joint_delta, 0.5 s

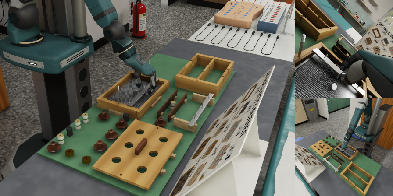R joints -91 26 121 -4 0, 39 521 55, 0 0 -100, -1 100 0, 11, tips 15 35 125, 24 61 125, 7 61 126. Torso joints 529. Base. Camera 960 985 664, -76 -37 -53, -46 89 3

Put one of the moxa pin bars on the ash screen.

R500508496497500489t501515495i499494498m499492497 B500500500
